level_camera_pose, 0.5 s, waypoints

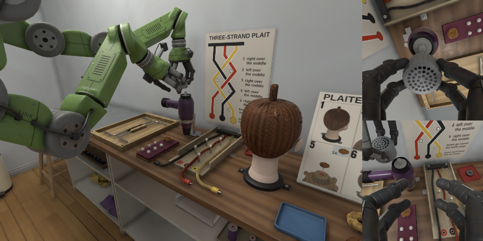R -27 138 742, 54 64 54, 71 0 -71, 40, tips 18 -28 147, 18 28 146, -18 28 147, -18 -28 147. L -5 151 901, 2 100 3, -85 4 -53, 38, tips 19 27 145, 18 -28 146, -18 -28 146, -18 27 146. Base. Camera 419, -1 35 94, 100 4 0
R493534436554564554571500429040t500500500i500500500m500500500r500500500 L499538475502600503415504447038t500500500i500500500m500500500r500500500 B500500500

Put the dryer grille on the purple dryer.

Rt500499500 L504543469500600500415500447024t500473489i504539482m504539483r504461482
